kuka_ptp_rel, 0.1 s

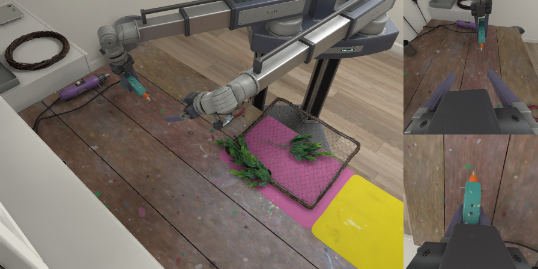R joints 72 150 143 -1 -102 -117, 248 -783 98, -9 20 -98, 70 -69 -20, 32. L joints -50 198 225 50 -82 -76, 467 -602 180, -49 -60 -63, -82 56 10, 80. Torso joints 642. Camera 1238 -536 959, -65 2 -76, 2 100 0

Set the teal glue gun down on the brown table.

R: PTP_REL {A1 0.46, A2 3.6, A3 3.7, A4 -0.05, A5 1.99, A6 -6.71}
R: GRIP(1.2)
